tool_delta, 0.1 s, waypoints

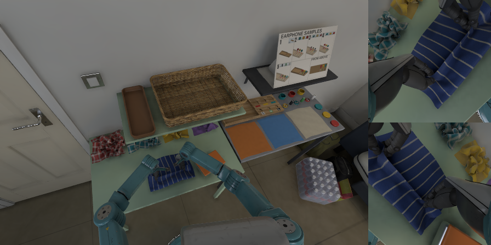R 60 1074 417, 24 87 -44, -42 50 76, 0, tips 14 44 125, 22 50 126, 4 49 126. L -99 1074 350, 8 87 -49, 14 -49 -86, 0, tips 15 -47 121, 23 -54 125, 4 -53 123. Base. Camera 1095, 5 81 58, 100 -6 0

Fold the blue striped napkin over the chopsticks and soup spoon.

R500500499499501500500t502505497i499500499m500501498 L499499499500501500500t500504501i498501499m500497501 B500500500
